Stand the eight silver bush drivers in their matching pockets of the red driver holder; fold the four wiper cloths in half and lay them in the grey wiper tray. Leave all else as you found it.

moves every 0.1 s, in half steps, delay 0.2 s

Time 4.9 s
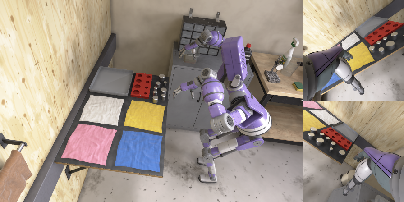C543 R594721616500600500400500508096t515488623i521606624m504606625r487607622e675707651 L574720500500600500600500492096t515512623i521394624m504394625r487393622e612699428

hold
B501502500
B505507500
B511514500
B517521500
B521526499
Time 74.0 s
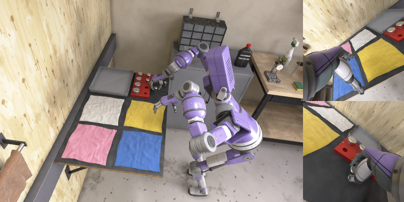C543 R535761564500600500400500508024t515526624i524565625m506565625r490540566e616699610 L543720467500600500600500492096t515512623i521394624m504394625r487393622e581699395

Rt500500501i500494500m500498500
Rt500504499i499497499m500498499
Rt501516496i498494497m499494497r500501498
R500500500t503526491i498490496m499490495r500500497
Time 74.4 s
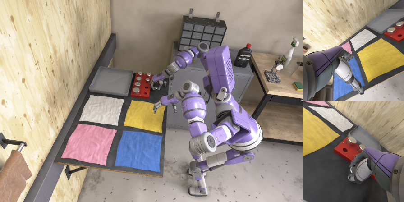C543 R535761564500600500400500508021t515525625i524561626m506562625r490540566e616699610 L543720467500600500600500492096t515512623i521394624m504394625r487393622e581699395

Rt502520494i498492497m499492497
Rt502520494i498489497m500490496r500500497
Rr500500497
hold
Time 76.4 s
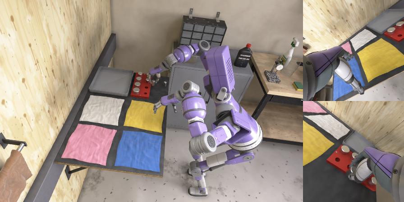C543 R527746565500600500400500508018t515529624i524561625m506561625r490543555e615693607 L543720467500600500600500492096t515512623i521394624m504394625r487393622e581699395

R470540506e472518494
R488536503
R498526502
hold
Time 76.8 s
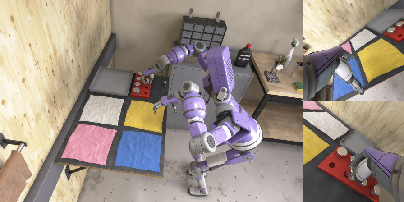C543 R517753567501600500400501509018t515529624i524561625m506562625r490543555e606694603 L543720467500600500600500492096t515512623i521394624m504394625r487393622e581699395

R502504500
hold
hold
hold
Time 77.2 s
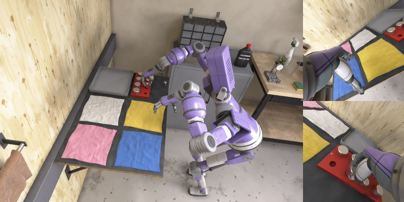C543 R517755567500600500400500509018t515529624i524561625m506562625r490543555e606695603 L543720467500600500600500492096t515512623i521394624m504394625r487393622e581699395

R498502500
R498504500
R498508500
R498508500t504527490i497486495m499487494
R500510500500498500500
R500508500
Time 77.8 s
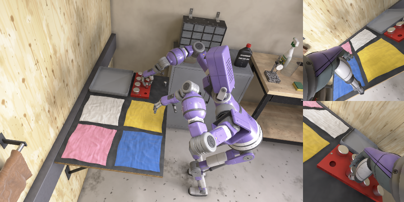C543 R517756567500600500400500509018t515529624i524561625m506562625r490543555e605695603 L543720467500600500600500492096t515512623i521394624m504394625r487393622e581699395

R500510500
R500510500
R500510500
R500508500
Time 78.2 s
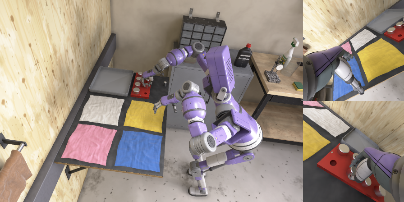C543 R517758567500600500400500508018t515529624i524561625m506561625r490543555e605696604 L543720467500600500600500492096t515512623i521394624m504394625r487393622e581699395

R500508500
R500510500
R500508500
hold
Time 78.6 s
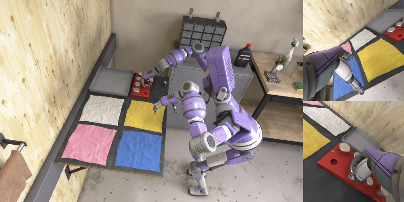C543 R517760567500600500400500508018t515529624i524561625m506561625r490543555e605696604 L543720467500600500600500492096t515512623i521394624m504394625r487393622e581699395

hold
R500500500
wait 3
Rt502523492i498488496m500490496
Rt501510497i499495498m500496498
Rt500499500i500501500m500501500
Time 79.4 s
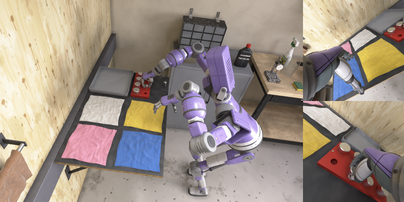C543 R517760567500600500400500508018t515529624i524561625m506561625r490543555e605696604 L543720467500600500600500492096t515512623i521394624m504394625r487393622e581699395

Rt500499500i500501500
Rt500498500i500502500m500502500
Rt500498500i500502500m500502500
Rt500496500i500505500m500505500r500500501
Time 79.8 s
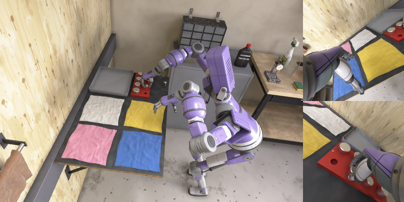C543 R517760567500600500400500508022t515526624i524563626m506563625r490543555e605696604 L543720467500600500600500492096t515512623i521394624m504394625r487393622e581699395

Rt500495500i500507500m500507500r500498505
Rt500498500r500497506
Rr500497507
Ri499501500r500499506
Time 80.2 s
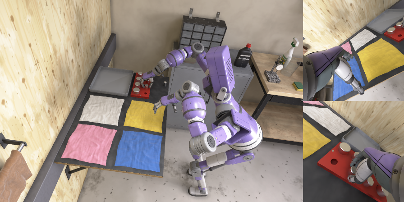C543 R517760567500600500400500508033t515522624i524569625m506570625r490541559e605696604 L543720467500600500600500492096t515512623i521394624m504394625r487393622e581699395

hold
hold
R500492500m501501500
R500482500r500500501
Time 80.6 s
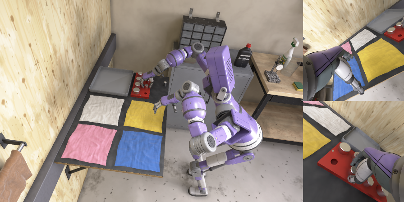C543 R517760567500600500400500508033t515523624i523571625m506570625r490540565e605696604 L543720467500600500600500492096t515512623i521394624m504394625r487393622e581699395

R502468502
R506460502
R523460509t500504500i500497500m499498500r500500499
R545468519t500501500i501500500m499499500r500501500
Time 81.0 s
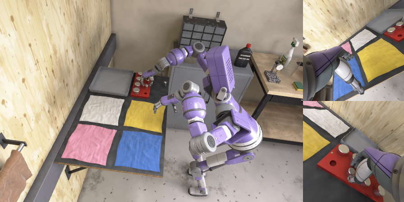C543 R517754567500600500400500508033t515523624i523571625m507571625r490540566e606694604 L543720467500600500600500492096t515512623i521394624m504394625r487393622e581699395

R563482526r501500500
R574494528i500501500r500500501
R580502533500502500500
R586502535
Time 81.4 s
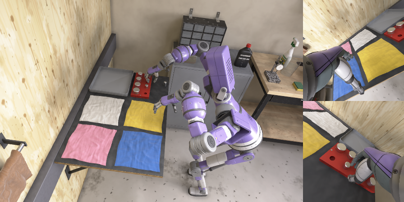C543 R529750572500600500400500508031t515524624i524570625m506570625r490540566e618697610 L543720467500600500600500492096t515512623i521394624m504394625r487393622e581699395

R584502533
R578506531
R565514526
R549522521
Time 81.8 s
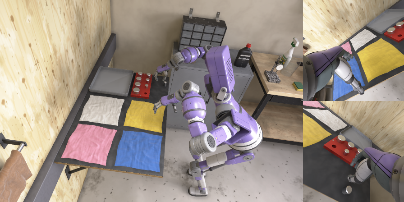C543 R546750579499600500400499509031t515524624i524570625m506570625r490540566e634710618 L543720467500600500600500492096t515512623i521394624m504394625r487393622e581699395

R533534514
R516544507
R506542502
R502530500
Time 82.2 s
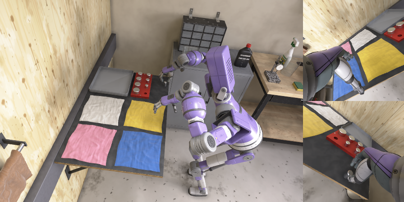C543 R554756582499600500400499509031t515524624i524570625m506570625r490540566e641721620 L543720467500600500600500492096t515512623i521394624m504394625r487393622e581699395

R500514500
hold
hold
R500502502t500502500i500497500m500498500
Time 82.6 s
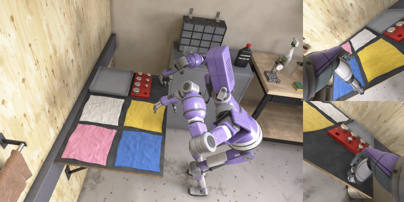C543 R554761582500600500400500509031t515524624i524570625m506570625r490540566e642724620 L543720467500600500600500492096t515512623i521394624m504394625r487393622e581699395

Rt500504500i500495500m500496500
R500502500i500495500m500496500
Rt500503500i500495500m500496500
Rt500503500i500495500m500496500
Rt500503500i500495500m500496500
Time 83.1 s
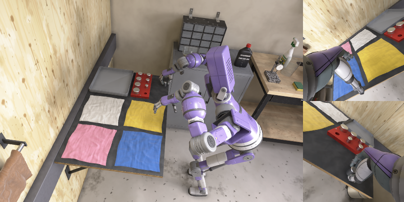C543 R554761582500600500400500509024t515527624i524565626m506566625r490540566e642724620 L543720467500600500600500492096t515512623i521394624m504394625r487393622e581699395

Rt500503500i500494500m500495500
Rt500501500i500494500m500495500
Rt500499500i500500499m500495500
Rt501506499i499496499m500498499r500500499
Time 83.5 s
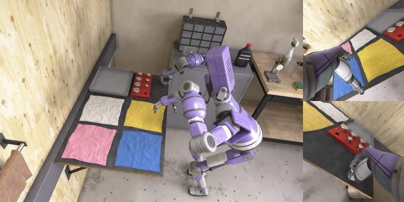C543 R554761582500600500400500509017t515529624i524560626m506562625r490540566e642724620 L543720467500600500600500492096t515512623i521394624m504394625r487393622e581699395

R500500500t502518495i498492497m500495497r500500497
R500492500t502523493i498490497m500494496
R500480500t502520493m500492496r500500497
R500468500t502520493i498489496m500491496r500500497
